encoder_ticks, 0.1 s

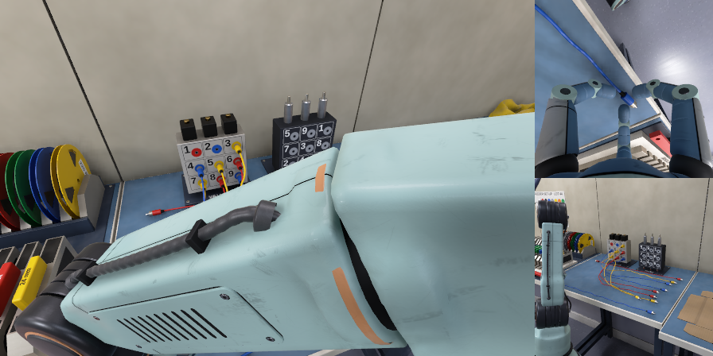R joints -54 -1 118 -10 53 -56, 225 299 18, -1 5 -100, -42 90 4, 27, tips 0 -21 132, 19 10 132, -19 11 133. Torso joints 107. Base. Head -18 38. Camera 76 183 488, 75 -24 -62, -31 -95 0
1436,2037,3396,1933,2656,1409,27,0,-21,132,19,10,132,-19,11,133,107,0,0,2048,1844,2481

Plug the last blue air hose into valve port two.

1437,2044,3391,1933,2655,1409,27,0,-20,132,19,10,132,-18,11,133,107,0,0,2048,1844,2481
